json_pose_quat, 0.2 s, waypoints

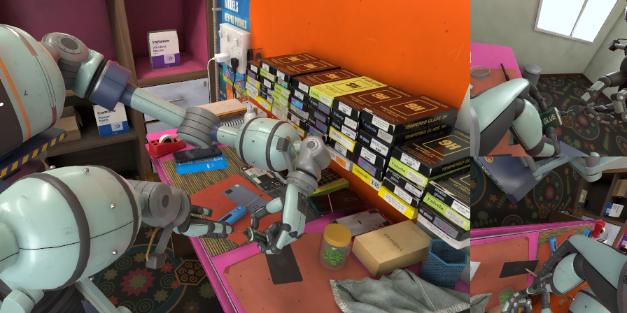R 502 81 202, 70 54 -47, -70 40 -58, 0, tips 15 37 125, 24 53 125, 6 51 125, -10 41 62. L 554 116 161, -68 -34 -65, -54 83 13, 19, tips 17 -22 107, 17 -69 108, 6 -43 70, -10 -41 62. Camera 687 -360 671, -29 79 -53, 94 34 0
{"right": {"position": [0.502, 0.081, 0.202], "rotation": [0.513, -0.546, 0.662, -0.019], "gripper": 0.000, "thumb": [0.015, 0.037, 0.125], "index": [0.024, 0.053, 0.125], "middle": [0.006, 0.051, 0.125], "ring": [-0.010, 0.041, 0.062]}, "left": {"position": [0.554, 0.116, 0.161], "rotation": [0.416, 0.284, -0.862, 0.059], "gripper": 0.019, "thumb": [0.017, -0.022, 0.107], "index": [0.017, -0.069, 0.108], "middle": [0.006, -0.043, 0.070], "ring": [-0.010, -0.041, 0.062]}}

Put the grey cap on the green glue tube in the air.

{"right": {"position": [0.505, 0.082, 0.202], "rotation": [0.508, -0.549, 0.664, -0.020], "thumb": [0.016, 0.040, 0.123], "index": [0.023, 0.050, 0.124]}, "left": {"position": [0.555, 0.117, 0.161], "rotation": [0.415, 0.285, -0.862, 0.060], "gripper": 0.017, "thumb": [0.017, -0.024, 0.107], "index": [0.017, -0.067, 0.107], "middle": [0.006, -0.043, 0.069]}}
